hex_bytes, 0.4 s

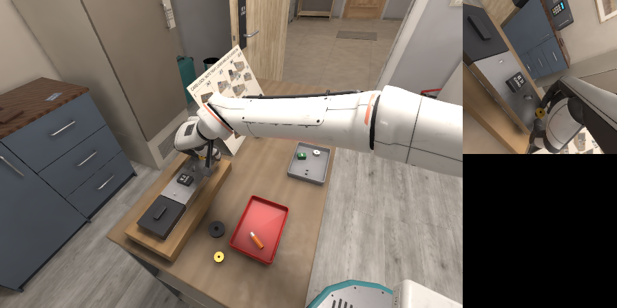R -125 502 501, 18 91 39, -93 3 35, 15, tips 24 41 155, 25 93 157, 9 62 106, -14 57 94, -30 55 85. Base. Camera 581, -5 70 71, 100 7 0

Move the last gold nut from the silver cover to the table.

8088047FC8506EB91AE51800800800800800800800800800800800800800800800800800800
